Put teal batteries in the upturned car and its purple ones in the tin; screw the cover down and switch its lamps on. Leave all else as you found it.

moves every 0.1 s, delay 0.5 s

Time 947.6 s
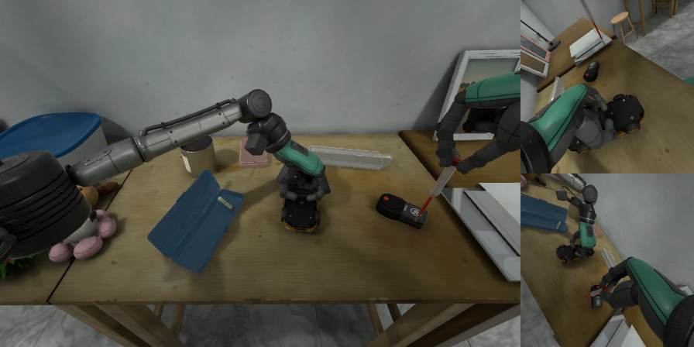C542 R563547308501600501455499590002t515538624i524555625m506556625r490543556l478542551e624534228 L520593331498598482401500511010t518471607i518437609m507455563r490457557l478458551e431546294 E505525

hold
hold
hold
hold
hold
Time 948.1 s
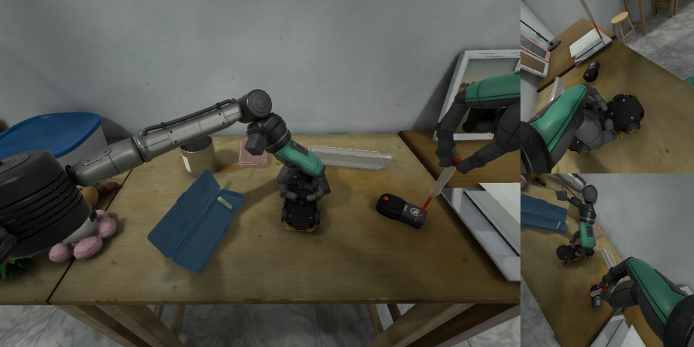C542 R563547308501600501455499590002t515538624i524555625m506556625r490543556l478542551e624534228 L520593331498598482401500511010t517471607i518437609m507455563r490457557l478458551e431546294 E505525

L500501499504500499500
L500503499509500499500
L500504499509500499500
L500503499506500499500
Lt499496497i501507496
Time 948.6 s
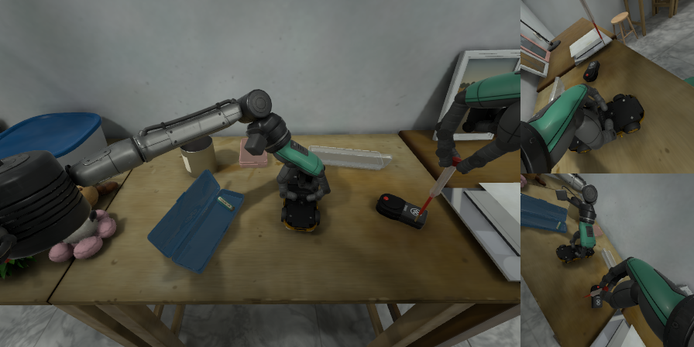C542 R563547308501600501455499590002t515538624i524555625m506556625r490543556l478542551e624534228 L520593331498598482401500511010t517471607i518437609m507455563r490457557l478458551e431546294 E505525

L500503500t500495497i502508496r500500499
Lt500494497i502509496
hold
Lt499493496i501510495
Lt500491496i502511495
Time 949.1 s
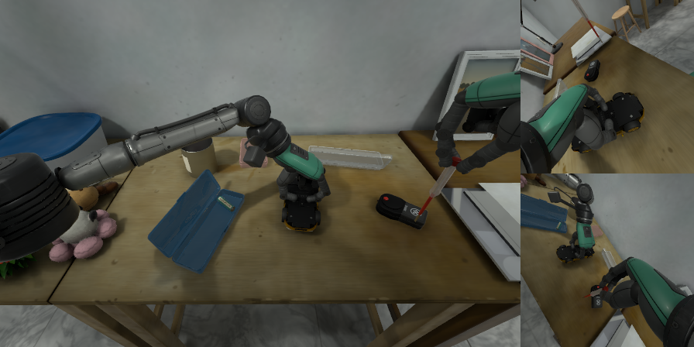C542 R563547308501600502455499590002t515538624i524555625m506556625r490543556l478542551e624534228 L520594331500600492401500511010t517471607i518437609m507455563r490457557l478458551e428546293 E505525

L500502500
Lm500500499
hold
hold
Rt503511496i498494498m500495497 Lt500495498i500506498
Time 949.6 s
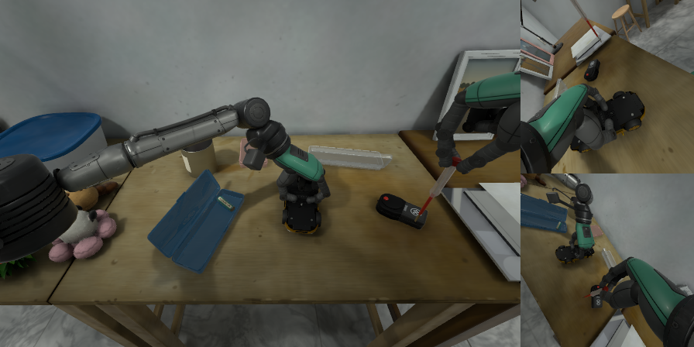C542 R563547308501600501455499590002t515538624i524555625m506556625r490543556l478542551e624534228 L520595331500600493401501511010t517471607i518437608m507455563r490457556l478458551e427547293 E505525

L500501500t499500500i500501500m500500501
L500500500t500501500i500499500
L500499500t500502500i500498500
L500492500t500503501i500497500
L500483499t500504501i500496500
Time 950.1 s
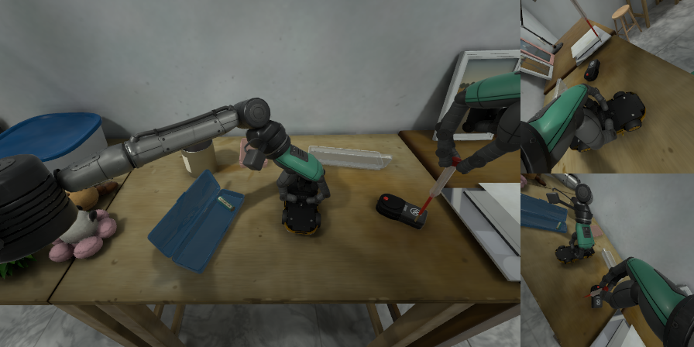C542 R563547308501600501455499590002t515538624i524555625m506556625r490543556l478542551e624534228 L520595331500600493401501511009t518471607i519437609m507455562r490457556l478458551e427547293 E505525

Rt501511497m500496499 L500476499t499505500i499494500m500501504r500502503l501502502e499486502
L500476499t500503499i499495499m500500506r500503504l501502503
L499484500t500501499i499497499m500500506r500502507l501502506
Li499499499m499500506
Li499500500m499501505r500500504
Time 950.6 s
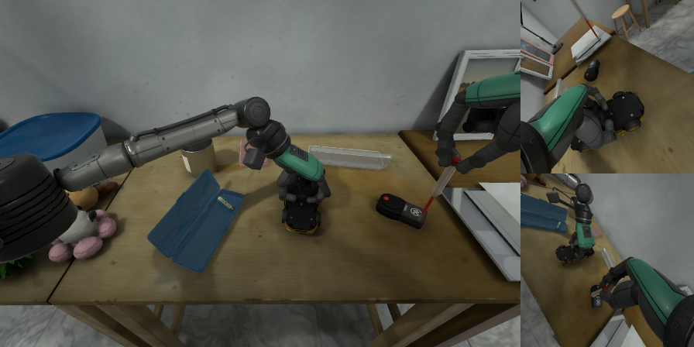C542 R563547308501600501455499590003t516538624i524556625m506556624r490543556l478542551e624534228 L520594331500600493401500511012t517473607i519435609m507455563r490457556l478458551e427546293 E505525

Ll500500502
Lr500500502l500500502
L500502499501499500500t500495500i500505500
L500506498503498500500
L499510498503496500500i500505500
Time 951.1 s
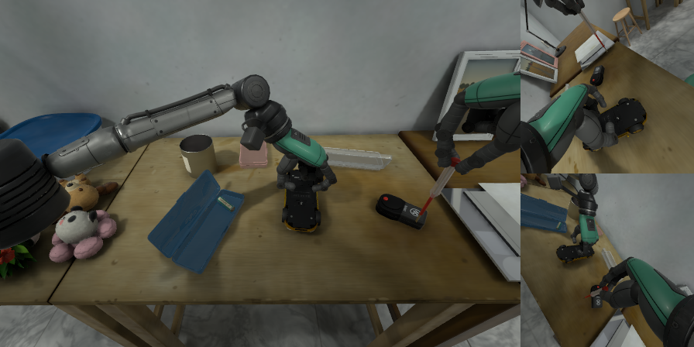C542 R563547309501600501455499590003t515538625i524556625m506556625r490543556l478542551e624534228 L520585331500600493401500511019t517477606i518429608m506456571r490460563l479461557e427542294 E505525

L499510497504496500500i500505500
L499510497503496500500t500499500i500505500
L499509497503496500500t500498500
Rt500511496 L499508498502497500500t500497500i500502500
L499506499t500496500
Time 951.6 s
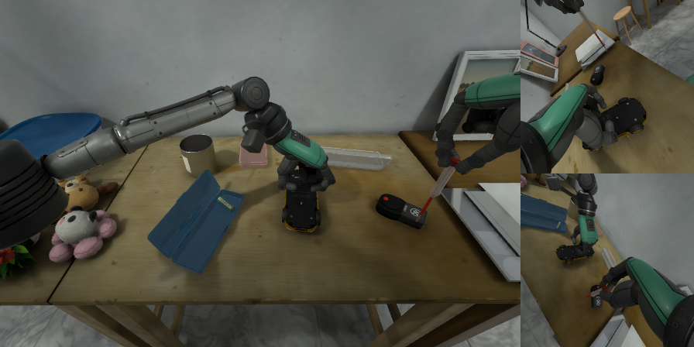C542 R563547308501600501455499590003t515538625i524556626m506556625r490543556l478542551e624534228 L520587331500600494400500509013t517473606i517433608m506457574r490460566l479461559e426542293 E505525

L500506500t501499499i501504498
L500506500t501500500i500501500
L500504500t500499499i500502499
Lt500495498i501504498m500500498r500500498l500500498
Lt500499500i500499500m500500501r500500501l501500500
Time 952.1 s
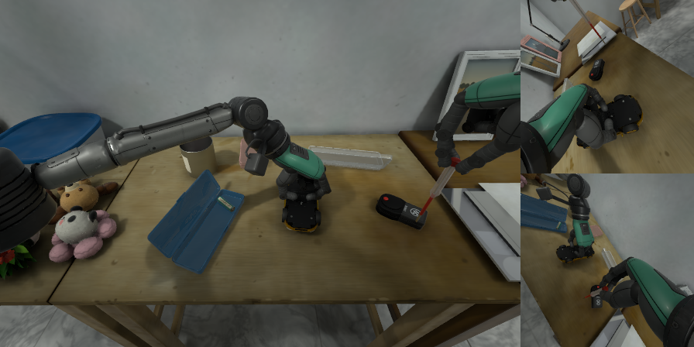C542 R563547308501600501455499590003t515538624i524556625m506556625r490543556l478542551e624534228 L519591330500600500400500503007t517470607i518438608m506457574r490460566l479461559e422544292 E505525

L500500499r500500501
Li499498501l500500501
hold
hold
L500501501
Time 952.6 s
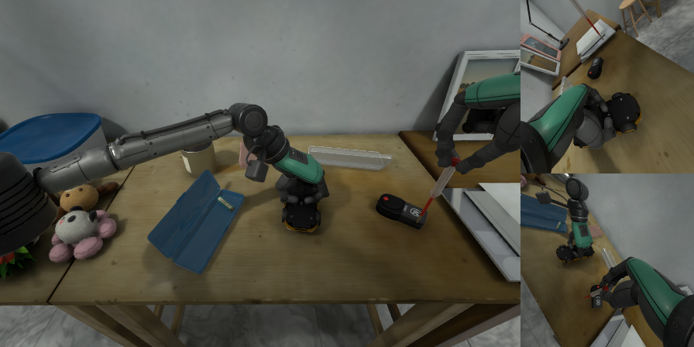C542 R563547308501600501455499590003t515539624i524556625m506556625r490543556l478542551e624534228 L519594330500600500400500503002t518466605i518441607m506457573r490460565l478461559e422545292 E505525

L500502501
hold
hold
hold
Lt500495500i501505500
hold
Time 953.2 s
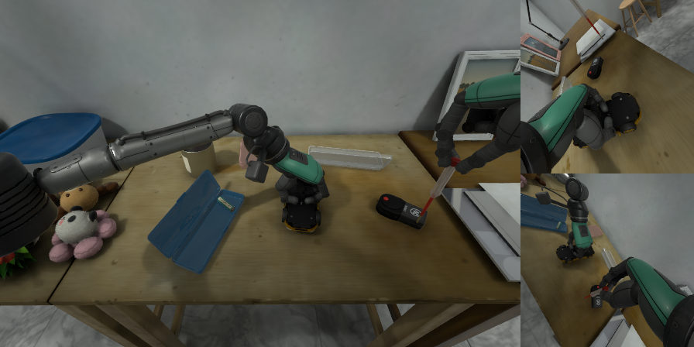C542 R563547308501600501455499590003t515539624i524556625m506556625r490543556l478542551e624534228 L519594330500600500400500503004t518467606i518439608m506457574r490460566l478461559e422545292 E505525

L500500500i501505500
Li500505500
Li500505500
Lt500499500i500502500
Lt500497500i500499500
Lt500501500i500501499
Lt500499499i501504498m500500499r500500499l501500499
